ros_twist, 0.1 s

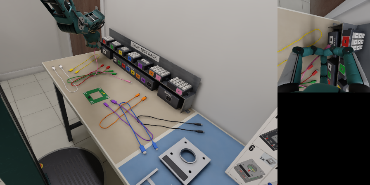R 489 385 94, 44 30 -85, 84 -47 27, 0, tips 0 -9 137, 6 3 135, -9 5 137. Base. Camera -30 -603 554, 56 57 -60, 76 -64 9

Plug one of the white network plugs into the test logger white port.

twist: {linear: {x: 0.001, y: 0.001, z: -0.082}, angular: {x: 0.00, y: 0.00, z: 0.00}}
gripper: {position: 0.000}
thumb: {thumb_x: 0.000, thumb_y: 0.000, thumb_z: 0.000}
index: {index_x: 0.000, index_y: 0.000, index_z: 0.000}
middle: {middle_x: 0.000, middle_y: 0.000, middle_z: 0.000}
cmd_vel: {linear: {x: 0.000, y: 0.000}, angular: {z: 0.00}}
